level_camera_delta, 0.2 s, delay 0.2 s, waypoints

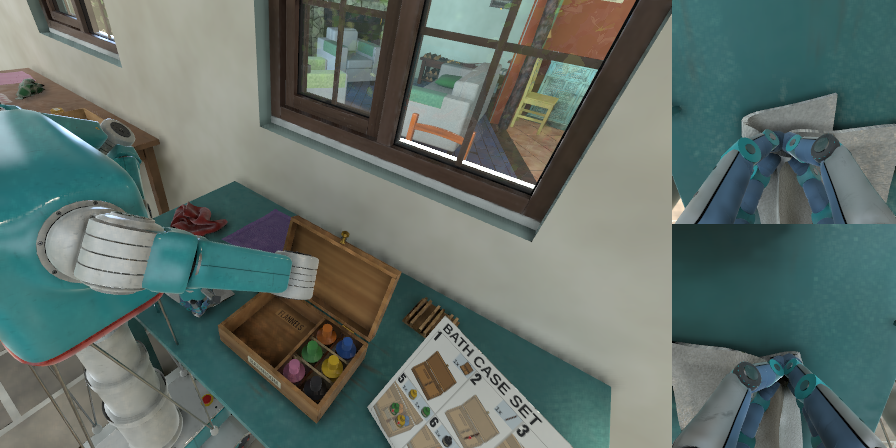R -306 783 579, -1 100 0, -99 -1 -16, 2, tips 0 -4 124, 5 0 127, 0 12 122, -14 0 123. L -489 786 717, 0 100 0, -17 0 98, 5, tips 0 5 123, 5 0 124, 0 -13 122, -12 0 122. Base. Camera 811, 6 61 79, 100 -10 0

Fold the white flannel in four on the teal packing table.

R501500500500500500498t500525481i460500468m500470478r531500478 L500501500501501500495t500478484i469500472m500528480r530500478 B500500501
